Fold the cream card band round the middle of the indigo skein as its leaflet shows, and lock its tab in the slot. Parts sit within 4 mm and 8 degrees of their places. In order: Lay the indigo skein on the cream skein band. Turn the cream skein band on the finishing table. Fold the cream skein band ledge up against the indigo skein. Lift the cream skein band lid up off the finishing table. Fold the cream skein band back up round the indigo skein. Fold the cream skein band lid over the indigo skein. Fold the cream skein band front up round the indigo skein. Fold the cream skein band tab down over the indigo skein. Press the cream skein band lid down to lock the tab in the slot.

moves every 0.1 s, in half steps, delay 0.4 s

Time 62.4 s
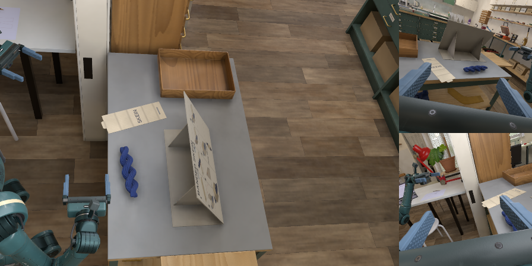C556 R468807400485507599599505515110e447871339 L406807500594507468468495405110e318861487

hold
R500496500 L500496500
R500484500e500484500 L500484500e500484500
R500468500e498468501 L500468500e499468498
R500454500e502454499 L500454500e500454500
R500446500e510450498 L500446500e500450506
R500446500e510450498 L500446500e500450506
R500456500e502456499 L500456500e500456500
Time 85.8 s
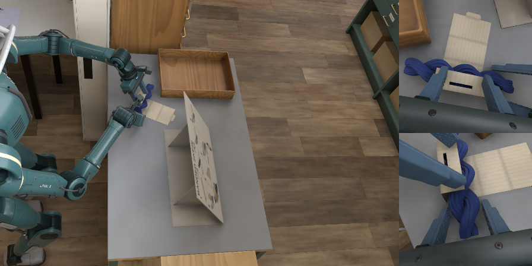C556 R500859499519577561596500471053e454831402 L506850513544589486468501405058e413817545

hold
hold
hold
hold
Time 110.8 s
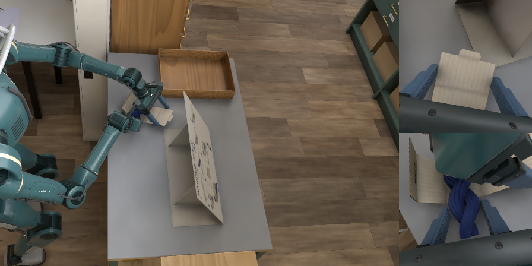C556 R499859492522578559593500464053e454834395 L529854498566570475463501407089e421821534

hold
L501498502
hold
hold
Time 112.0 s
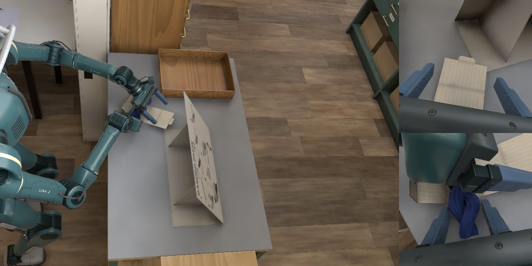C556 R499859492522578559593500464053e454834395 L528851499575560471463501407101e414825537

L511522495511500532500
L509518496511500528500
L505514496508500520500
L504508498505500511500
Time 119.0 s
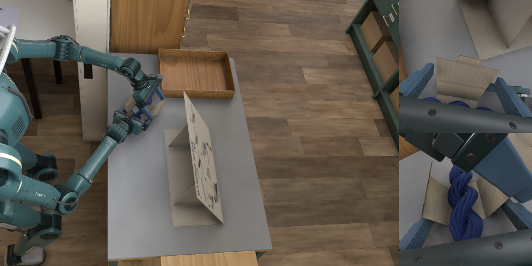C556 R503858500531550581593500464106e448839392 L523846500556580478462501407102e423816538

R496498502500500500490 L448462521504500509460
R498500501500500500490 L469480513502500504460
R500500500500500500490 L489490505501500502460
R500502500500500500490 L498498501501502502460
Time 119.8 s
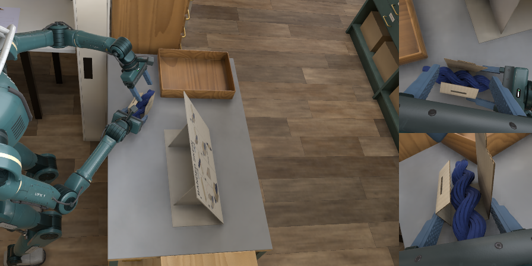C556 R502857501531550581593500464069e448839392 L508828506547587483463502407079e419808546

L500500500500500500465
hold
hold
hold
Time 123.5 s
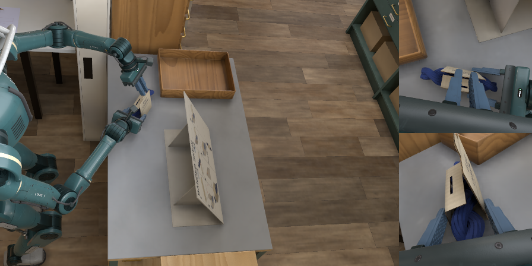C556 R501857501531550581593500464061e448839392 L508830507548586482462502407013e418809547

L483506507
L484508509
L489510505
L498508501
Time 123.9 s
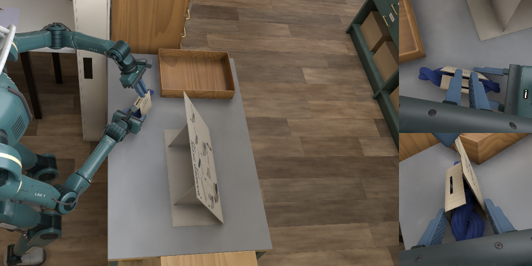C556 R501857501531550581593500464061e448839392 L508834507549585482462502407013e416810547

L506506498
L513506495498500496500
L517506493496500491500
L515506494494500485500
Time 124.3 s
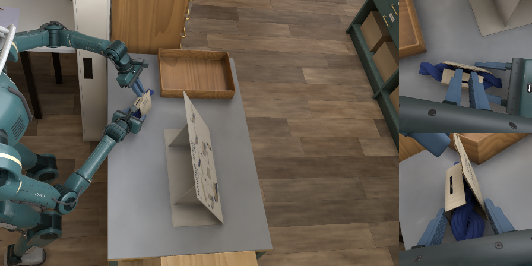C556 R501857501531550581593500464061e448839392 L505835508549585482462502407013e413811549

L511506495491500478500
L509504496489500472500
L508504499488500470500
L506504498489502474500
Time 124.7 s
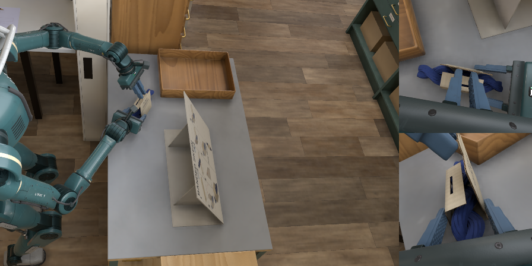C556 R501857501531550581593500464061e448839392 L507837507551584481462502407013e413812548

L504506500492500480500
L502504499495500487500
L500500500498500496500
L493492503503500507500
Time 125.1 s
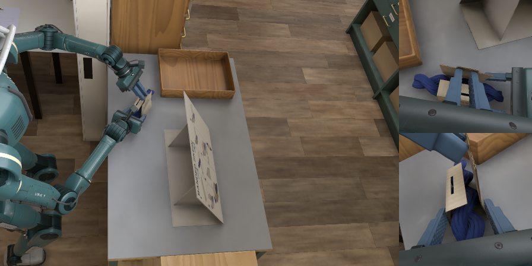C556 R501857501531550581593500464061e448839392 L509838506565572475462502407013e406816549

L485486506507500517531
L487478505509500522500
L493478503511500528500
L499478498513500531500
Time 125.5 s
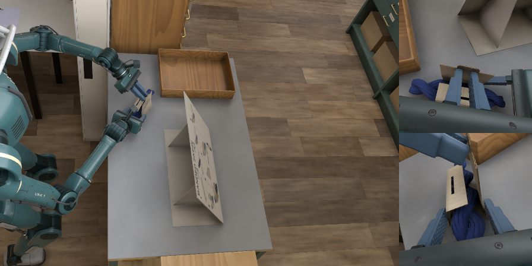C556 R501857501531550581593500464061e448839392 L509838506572564472462502408013e402819549

L505478496513500531500
L507480497511500526500
L506484498508500520500
L504492498505500513500
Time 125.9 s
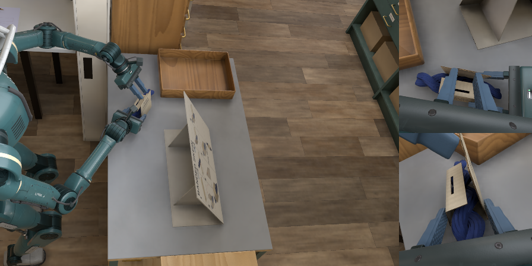C556 R501857501531550581593500464061e448839392 L507834507561575476462502408031e408814550

hold
L500500500
hold
hold
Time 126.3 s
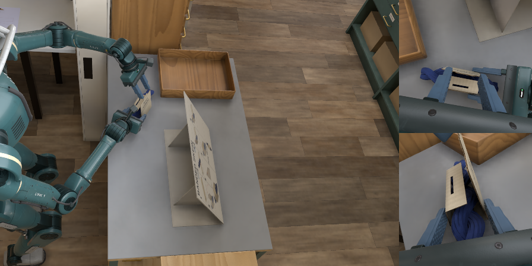C556 R501857501531550581593500464061e448839392 L508831507546587482462502408044e419808547

hold
L502504499503500507500
L506510498506500515500
L509516494509500522500
L509518496511500526500
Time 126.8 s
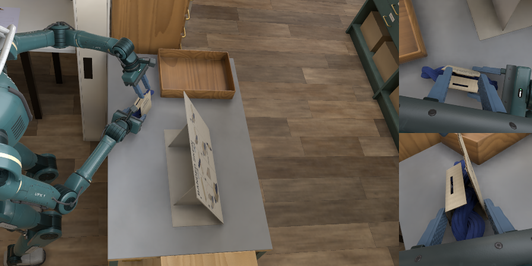C556 R501857501531550581593500464061e448839392 L508830507544588483462502408044e420807546

L507516497511500526500
L506512498508500520500
L502512499505500511500
L498514501
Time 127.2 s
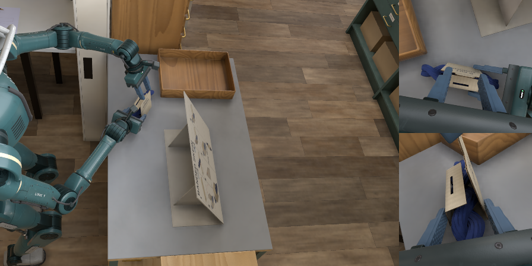C556 R501857501531550581593500464061e448839392 L509832506535593487462501408044e425805543

L493512503499498498500
L489508505498498496500
L487506505498500494500
R500500500500500500509 L487506505
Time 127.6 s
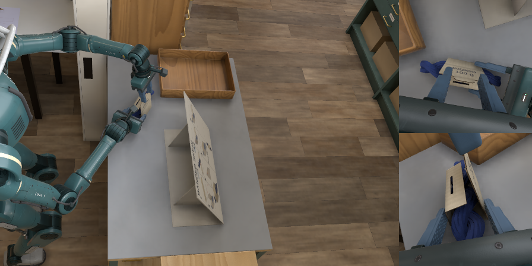C556 R501857501531550581593500464061e448839392 L511835506521597492461501408044e432802538

L491506504499500498500
hold
hold
L500504500499500498500
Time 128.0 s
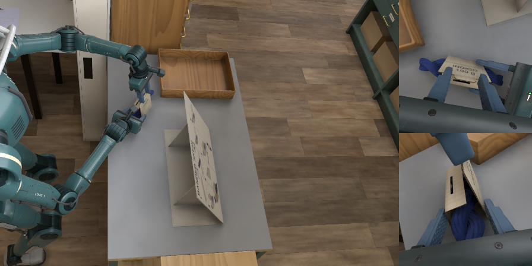C556 R501857501531550581593500464061e448839392 L509837506524597492462501407044e429804540

L498510501498500494500
L494516502496500491500
L490524506496500491500
L486524508496500491500
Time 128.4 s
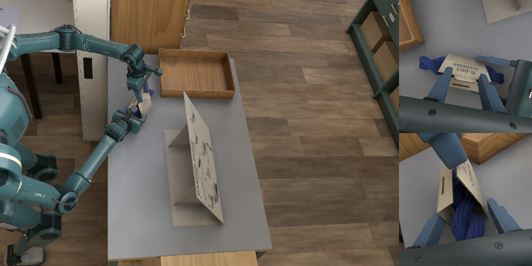C556 R501857501531550581593500464070e448839392 L507837507525597491462501407044e428805541

R500500500 L486522508497500493500
L489520505498500494500
L493518503498500494500
L494516502498500494500
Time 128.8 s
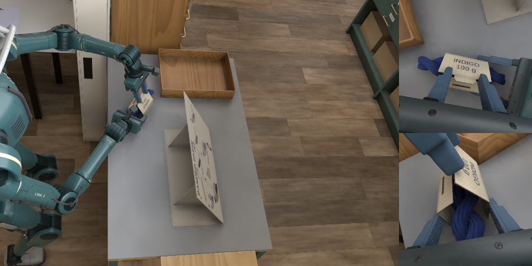C556 R501857501531550581593500464071e448839392 L506839507530595489462501408044e424807543

L496510502
hold
hold
R500500500500500500503 L504502500
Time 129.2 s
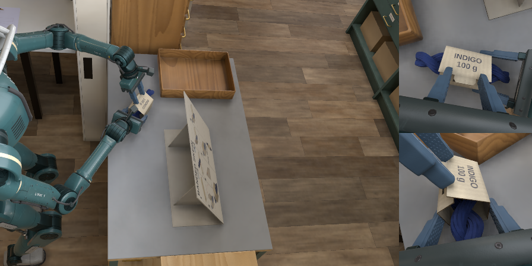C556 R502857501531550581593500464071e448839392 L503843509534593487462501408044e418810546

L506504500
R500500500 L506504500
hold
hold
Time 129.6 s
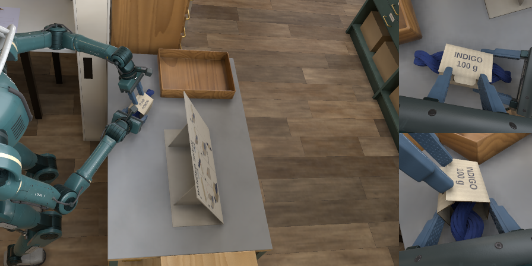C556 R502857501531550581593500464071e448839392 L503844509535593486462501408044e417811547

hold
L500478500500498494500
R498500501500498500490 L500454500497498486500
R500500500500500500490 L493440503494500485500
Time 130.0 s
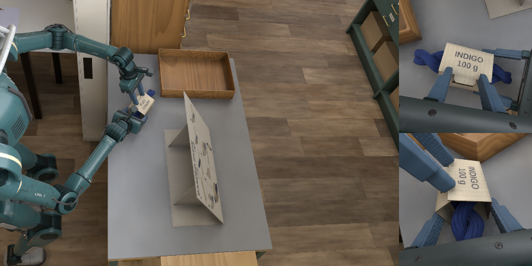C556 R502857501531550581593500464074e448839392 L504845509535593486462501408044e417811546

R500500500500500500490 L487444505495500489500
R500500500 L491464504498500494500
R500500500500500500497
hold
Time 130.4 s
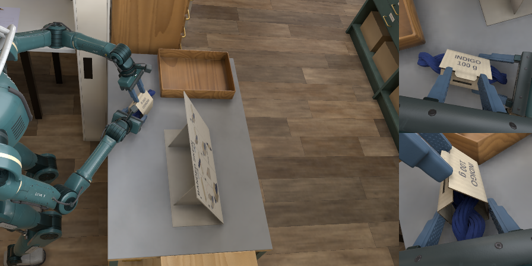C556 R501857501531550581594500465066e448839392 L504838509541590485462502407044e416810547

R500500500500500500497
hold
hold
hold
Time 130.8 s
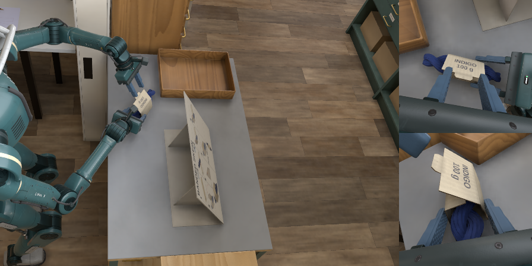C556 R501857501531550581593500464061e448839392 L502832509544588484462502407044e414808550

hold
hold
hold
hold
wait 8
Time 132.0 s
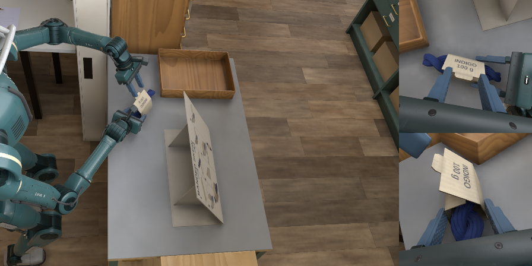C556 R501857501531550581593500464061e448839392 L502832509544588484462502407044e414808550

hold
L500500500500500500469
hold
hold
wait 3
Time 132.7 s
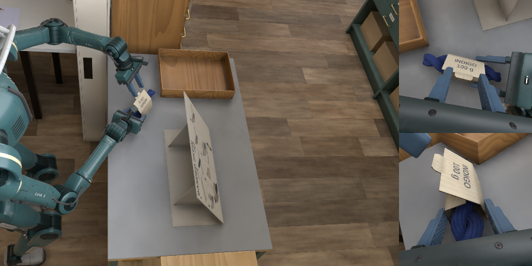C556 R501857501531550581593500464061e448839392 L502832509544588484462502407038e414808550

L500506500499502498500
L499516503498504496500
L499520503498504496500e485516500
L501516502498502496500
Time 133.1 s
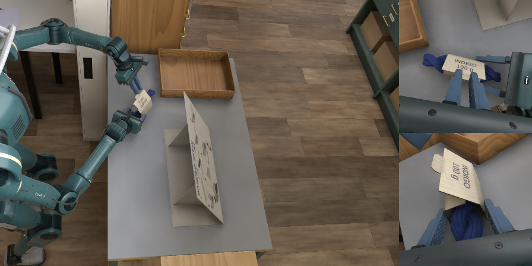C556 R501857501531550581593500464061e448839392 L502832509544588484462502407013e414808550

L500514500498500496500
L494514502498500494500
L491516504496500491500
L491514504494500485500
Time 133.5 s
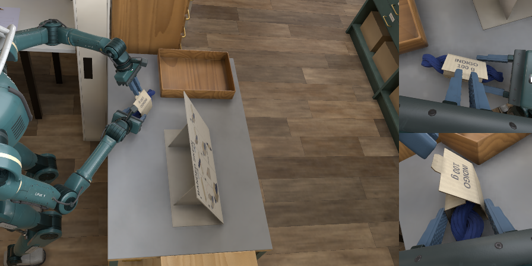C556 R501857501531550581593500464061e448839392 L502835510545587482460502408013e412809550

L493514505491500478500
L495514504488500470500
L497512503485500467500
L502510499485500467500
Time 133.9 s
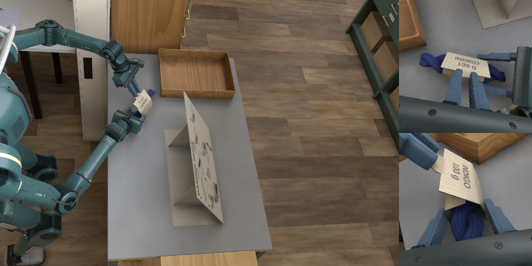C556 R501857501531550581593500464061e448839392 L501838510550584480460502408013e408812551

L506508498487500469500
L509504496489500472500
L510502498492500481500
L508502499496500491500
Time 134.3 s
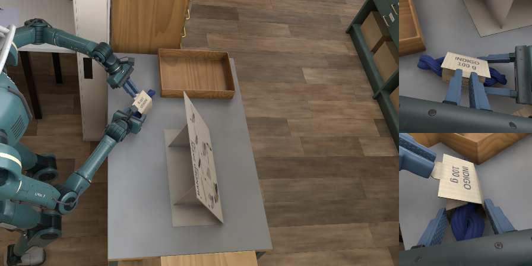C556 R502857501531550581593500464061e448839392 L499841511566570472460501408013e396815554

hold
hold
L500504500504498509500
L494504502508498519500
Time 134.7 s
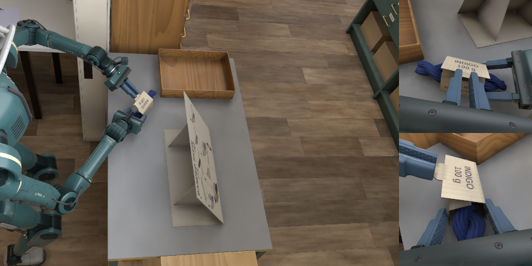C556 R502857501531550581593500464062e448839392 L500841510576556468460502408013e389818554

L494498502511500528500
L493492503514500533500
L491486504517500536500
L491482504517500536500
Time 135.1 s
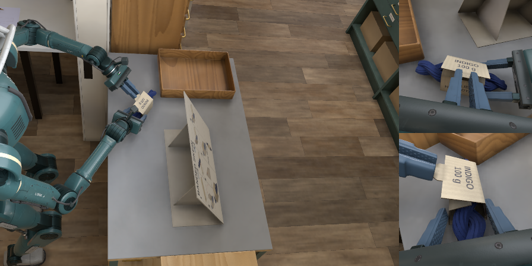C556 R502857501532550581593500464062e448839392 L500841510574559469460502408013e389818554

L498478501515500537500
L507476497514500533500
L507482495508500520500
hold
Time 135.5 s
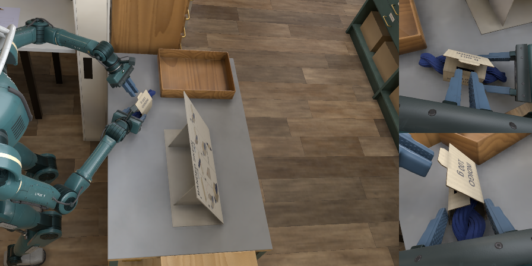C556 R501857501531550581593500464061e448839392 L498839511558578476460502408013e398814554

hold
hold
hold
R500500500500500500510
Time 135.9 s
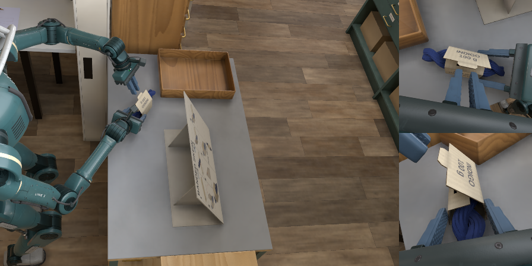C556 R501857501531550581593500464061e448839392 L499835511542589483460501408013e411809551

R498500501
R496500502
hold
R498500501500500500497
hold
R498500501500500500490
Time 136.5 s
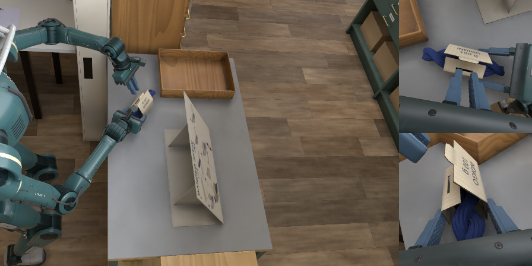C556 R501857501531550581593500464071e448839392 L499835511543589483460501408013e411809551

R500500500500500500490
R500500500500500500490
hold
hold
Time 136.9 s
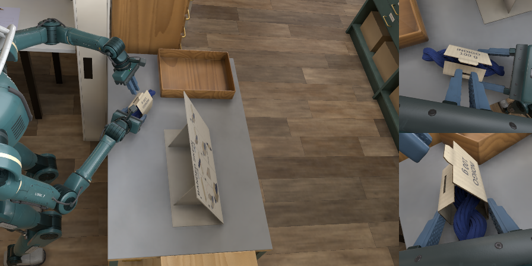C556 R501857501531550581593500464069e448839392 L499835511543589483460501408013e411809551

hold
hold
hold
hold
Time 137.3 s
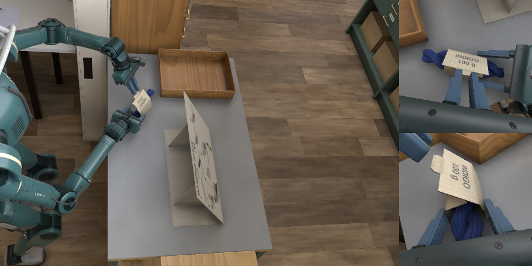C556 R501857501531550581593500464060e448839392 L499836511543589483460501408013e411809551

hold
hold
hold
hold
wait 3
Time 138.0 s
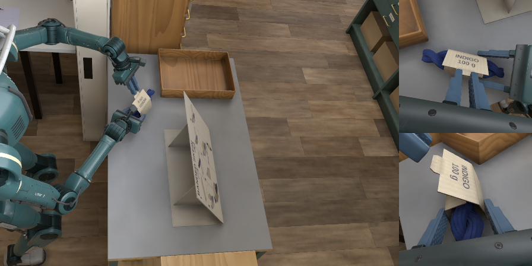C556 R501857501531550581593500464060e448839392 L499836511543589483460501408013e411809551

hold
hold
hold
hold
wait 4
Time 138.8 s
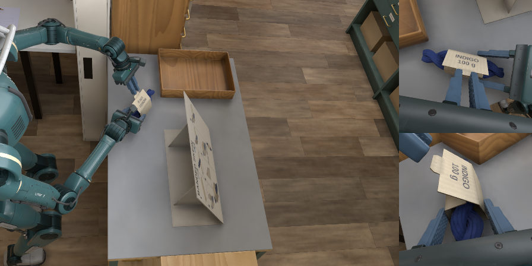C556 R501857501531550581593500464060e448839392 L499835511543589483460501408013e411809551

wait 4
L504510498502500506500
L504520498504500509500
L498524501
L490524506
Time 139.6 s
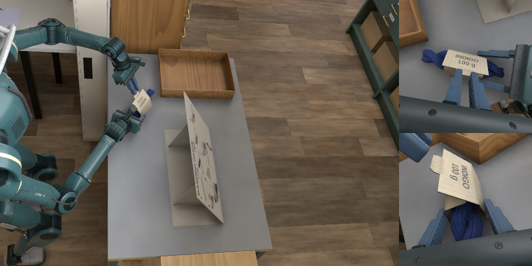C556 R501857501531550581593500464060e448839392 L499836511543589483460501408013e411809551

L483526507
L483528507
L485530506
L487530505
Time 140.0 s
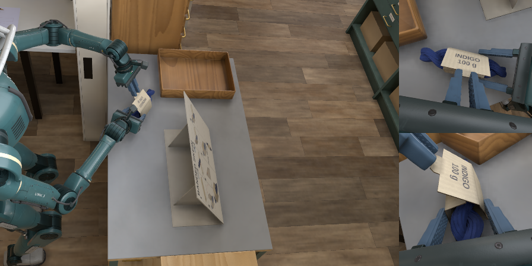C556 R501857501531550581593500464060e448839392 L499839511539591484460501408013e413810550

L489530505
L491530504
L495524504499502498500
L497518503498500496500
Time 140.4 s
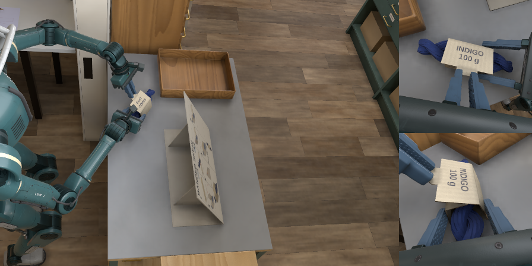C556 R501857501531550581593500464060e448839392 L496844512539591484460501408013e408811551

L501514502498500494500
L502510499498500494500
L504510498498500494500
L504508498498500494500
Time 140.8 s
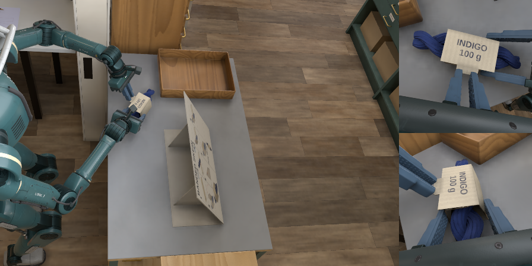C556 R501857501531550581593500464060e448839392 L494850513539591484459501409013e405813552

L504506498498500494500
hold
hold
hold
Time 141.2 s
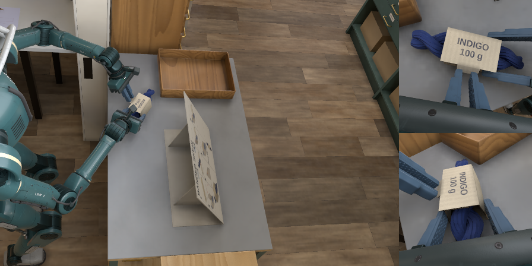C556 R501857501531550581593500464060e448839392 L494852513543589482459501409013e402814552

hold
hold
hold
hold
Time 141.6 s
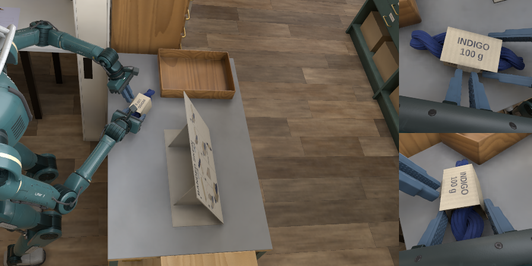C556 R501857501531550581593500464060e448839392 L495853513545587481459501409013e401815552

hold
hold
hold
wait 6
L504502498
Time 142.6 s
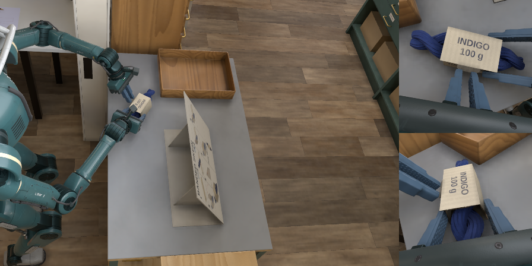C556 R501857501531550581593500464060e448839392 L495853513545587481459501409013e401815552

L507504497498500496500
L509504496
L507502497498500494500
L506498498498500494500
L504492498498500494500
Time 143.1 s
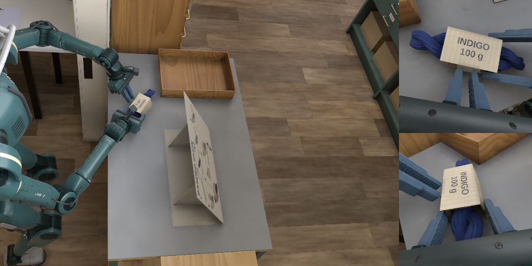C556 R501857501531550581593500464060e448839392 L495853513545587481459501409013e402815552

L502486499498500496500
L500480500498500496500
L502476499498500496500
L506474498498500496500
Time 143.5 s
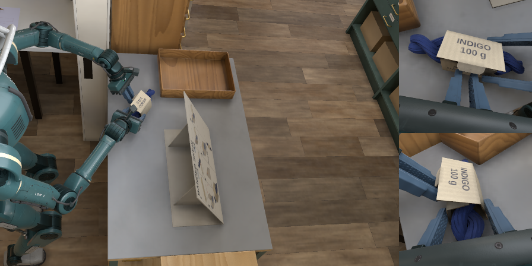C556 R501857501531550581593500464060e448839392 L497853512548585480459502409013e401816552

L509474496498500494500
L509476496
L511482495
L511488495499500498500
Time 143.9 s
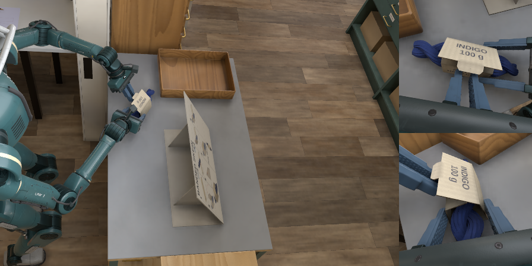C556 R501857501531550581593500464060e448839392 L497849512551583479459502409013e401815552

L510494494
L507496497
L504498498
hold
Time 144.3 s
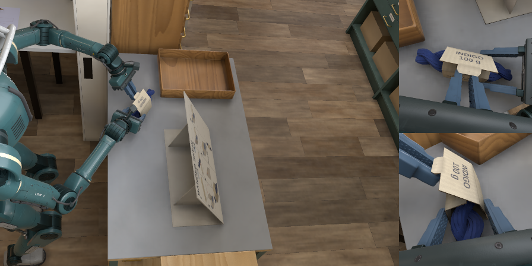C556 R501857501531550581593500464060e448839392 L499844511553582478460502409013e402814552

hold
hold
hold
L500500500
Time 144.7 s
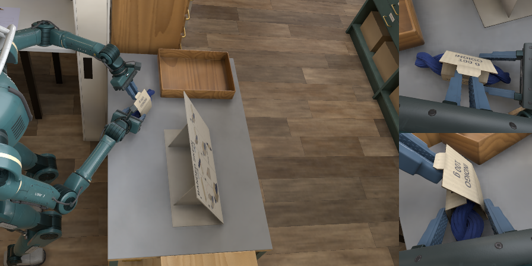C556 R501857501531550581593500464060e448839392 L500844510553582478460502409013e404814552

hold
hold
hold
hold
hold
